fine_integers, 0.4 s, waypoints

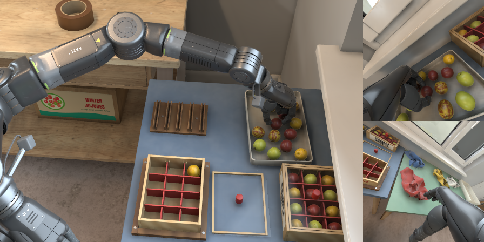R 429 -75 187, 0 0 -100, 100 -9 0, 96, tips 15 -12 123, 21 106 124, 4 106 125, -13 107 122, -28 104 102. L 730 525 33, 0 0 -100, -91 -41 0, 15, tips 15 -26 124, 15 -68 125, 6 -44 72, -10 -40 64, -21 -39 58. Camera 801 -382 1034, -24 61 -76, 93 36 0
42929,-7512,18705,-23157,-21190,23,9600,1495,-1203,12307,2111,10564,12424,395,10632,12533,-1254,10668,12163,-2815,10436,10223,73009,52468,3342,26319,-17098,1,1467,1519,-2595,12420,1512,-6771,12514,646,-4354,7209,-1014,-4036,6382,-2107,-3908,5783

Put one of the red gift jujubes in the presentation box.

42920,-7522,18711,-23152,-21186,27,9600,1492,-1200,12307,2112,10562,12425,393,10631,12533,-1256,10666,12164,-2816,10434,10224,72561,51270,7515,25893,-17963,147,26,1596,-3353,12237,1596,-6102,12326,651,-4324,6817,-1006,-4027,5912,-2091,-3910,5428
